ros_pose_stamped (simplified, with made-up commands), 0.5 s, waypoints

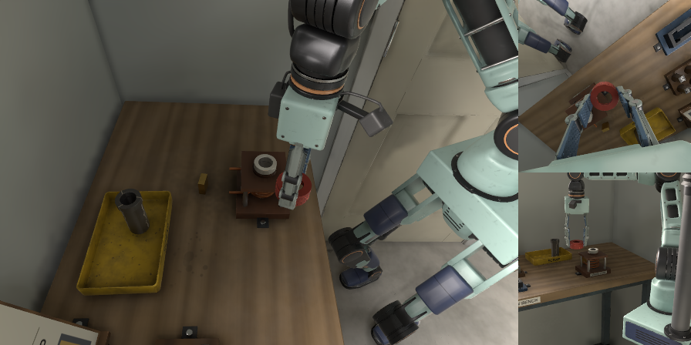R 505 -48 169, 0 1 -100, 66 75 1, 55. Camera 702 217 561, -29 -58 -76, -92 38 6
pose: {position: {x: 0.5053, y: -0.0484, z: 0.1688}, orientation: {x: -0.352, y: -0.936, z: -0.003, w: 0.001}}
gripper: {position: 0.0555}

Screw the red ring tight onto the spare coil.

pose: {position: {x: 0.5039, y: -0.1494, z: 0.1546}, orientation: {x: -0.129, y: -0.992, z: -0.003, w: 0.002}}
gripper: {position: 0.0493}
